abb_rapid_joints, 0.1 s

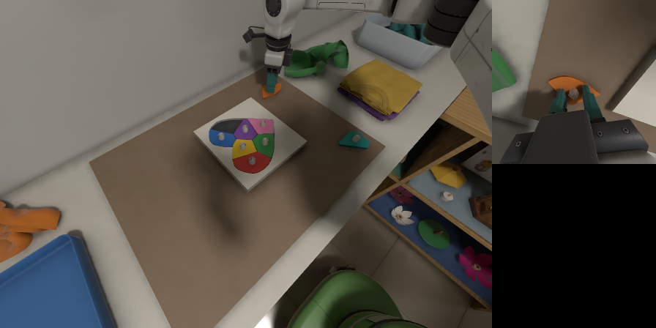R joints 63 91 -104 68 -84 78 -31, 852 -260 36, 0 0 -100, -58 82 0, 32. Torso joints 311. Base. Head -40 60. Camera 494 152 436, 38 -32 -87, -64 -77 0
MoveAbsJ [62.6,90.6,-103.6,67.9,-84.2,77.7,-30.7], vmax, fine, tool0;
g_MoveTo 31.6;
Set_torso [311.3];
Set_base [0.0,0.0,0.0];
Set_head [-39.9,59.9];

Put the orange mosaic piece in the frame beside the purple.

MoveAbsJ [62.5,90.3,-103.8,67.8,-84.5,77.3,-30.6], vmax, fine, tool0;
g_MoveTo 0.0;
Set_base [0.1,0.0,0.0];
